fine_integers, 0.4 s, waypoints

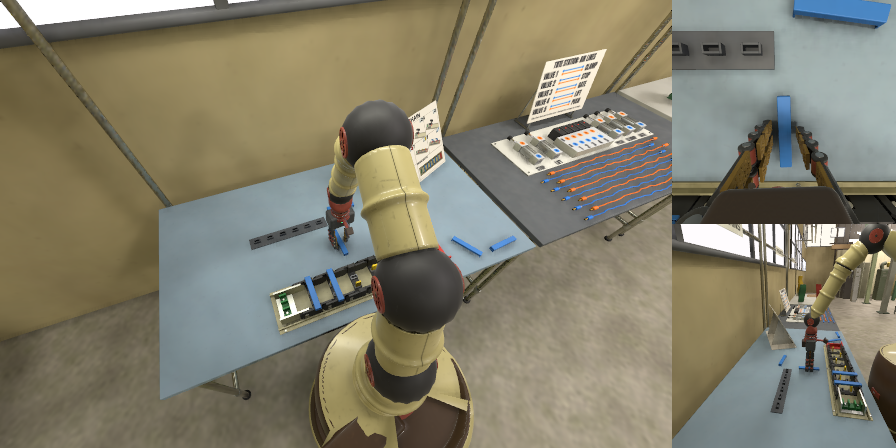R 486 -200 847, -1 0 -100, -21 -98 0, 38. Base. Camera 38 145 1732, 48 -35 -81, -59 -81 0
48625,-19978,84680,31238,-3279,-111,3792,0,0,0

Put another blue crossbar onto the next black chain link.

48607,-19955,84276,31228,-3276,-64,1094,9,-3,0
